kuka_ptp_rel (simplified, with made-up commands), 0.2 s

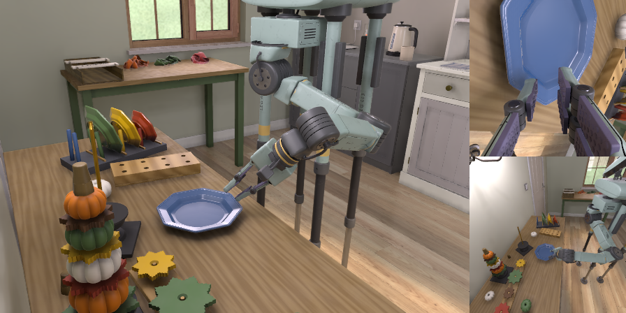R joints -102 71 74 100 65 90 -26, 602 260 73, 31 -64 -70, 31 -63 71, 22. Torso joints 615. Base. Camera 1159 877 499, -61 -69 -38, -75 66 0

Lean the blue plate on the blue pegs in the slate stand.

PTP_REL {A1 2.26, A2 1.23, A3 -0.79, A4 -6.25, A5 -0.49, A6 1.65, A7 3.49}
GRIP(21.5)
